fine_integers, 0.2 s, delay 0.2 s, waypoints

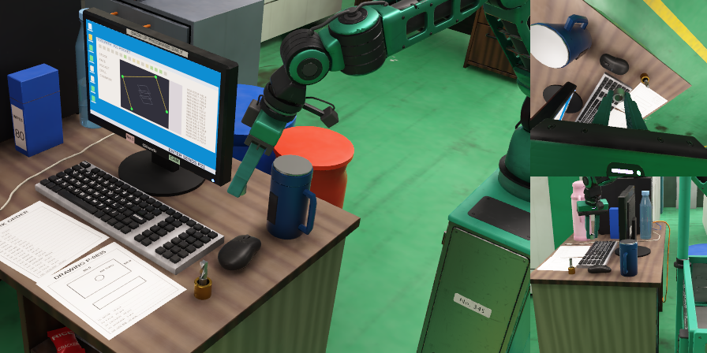R 602 626 184, 31 14 -94, -42 91 0, 26. Camera -53 1490 864, 49 -70 -52, -79 -61 8
60150,62588,18393,-6046,27382,1024,2605

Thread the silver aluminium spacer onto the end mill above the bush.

58948,70878,14487,-6069,27283,1051,1629
